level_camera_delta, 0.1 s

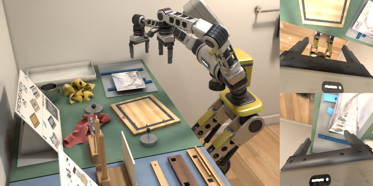R -27 779 2002, 0 100 0, -75 0 -66, 110. L 104 650 1614, 0 100 0, -30 0 95, 110. Base. Camera 933, -2 47 89, 100 3 0

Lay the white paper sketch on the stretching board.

R490506502500506499500 L484518514500483499500 B500500500
